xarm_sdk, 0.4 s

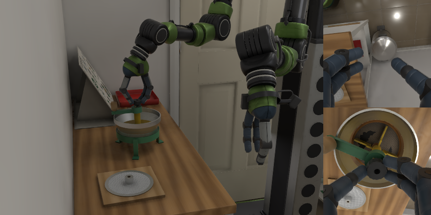R 584 105 181, 0 0 -100, -95 -30 1, 21, tips 0 -21 145, 12 16 146, -12 17 146. L 388 609 208, 0 0 -100, 17 98 0, 39, tips 0 29 146, 12 -28 147, -12 -27 147. Base. Camera 737 1267 569, -19 -92 -34, -98 20 -1
right.set_servo_cartesian([583.6, 104.7, 181.0, 179.7, -0.2, -72.3])
right.set_gripper_position(140)
right.move_thumb(0.0, -21.3, 144.6)
right.move_index(11.5, 16.4, 145.7)
right.move_middle(-11.5, 16.8, 145.6)
left.set_servo_cartesian([387.5, 609.1, 208.0, 180.0, 0.2, 170.0])
left.set_gripper_position(266)
left.move_thumb(0.0, 29.0, 145.6)
left.move_index(11.5, -27.6, 146.6)
left.move_middle(-11.5, -27.3, 146.7)
base.move(0.0, 0.0, 0.0)

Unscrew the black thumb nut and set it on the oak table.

right.set_servo_cartesian([583.0, 104.6, 183.4, 179.9, -0.1, -67.4])
right.set_gripper_position(41)
right.move_thumb(0.0, -9.1, 140.7)
right.move_index(11.5, 9.3, 143.2)
right.move_middle(-11.5, 9.9, 143.3)
left.set_servo_cartesian([387.2, 609.7, 207.9, 180.0, 0.2, 170.0])
left.set_gripper_position(269)
left.move_thumb(0.0, 29.3, 145.9)
left.move_index(11.5, -27.7, 146.8)
left.move_middle(-11.5, -27.7, 146.8)
base.move(-0.1, 0.2, 0.0)
